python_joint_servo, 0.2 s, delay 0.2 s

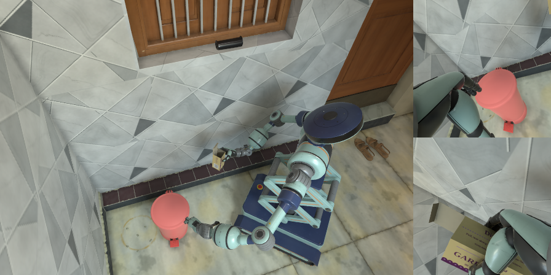R joints 51 23 -101 80 -79 -45 -123, 565 67 623, 23 96 13, 97 -23 -4, 59, tips 15 10 124, 21 84 125, 4 84 125, -13 86 122. L joints 32 80 -59 79 119 -26 -46, 493 551 561, 7 -3 -100, -95 31 -8, 96, tips 15 12 123, 21 -106 124, 4 -106 125, -13 -107 122. Torso joints 178. Camera 150 1110 2301, 27 -55 -79, -89 -45 1
right.servo_j([0.899, 0.405, -1.760, 1.401, -1.377, -0.781, -2.152])
right.gripper.move(0.059)
right.move_thumb(0.015, 0.010, 0.124)
right.move_index(0.021, 0.084, 0.125)
right.move_middle(0.004, 0.084, 0.125)
right.move_ring(-0.013, 0.086, 0.122)
left.servo_j([0.553, 1.392, -1.033, 1.384, 2.076, -0.446, -0.802])
left.gripper.move(0.096)
left.move_thumb(0.015, 0.012, 0.123)
left.move_index(0.021, -0.106, 0.124)
left.move_middle(0.004, -0.106, 0.125)
left.move_ring(-0.013, -0.107, 0.122)
torso.move(0.178)

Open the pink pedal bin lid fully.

right.servo_j([0.902, 0.412, -1.752, 1.416, -1.367, -0.772, -2.166])
right.gripper.move(0.044)
right.move_thumb(0.015, 0.023, 0.123)
right.move_index(0.021, 0.079, 0.125)
right.move_middle(0.004, 0.078, 0.124)
right.move_ring(-0.013, 0.085, 0.122)
left.servo_j([0.559, 1.399, -1.034, 1.390, 2.073, -0.450, -0.795])
torso.move(0.135)
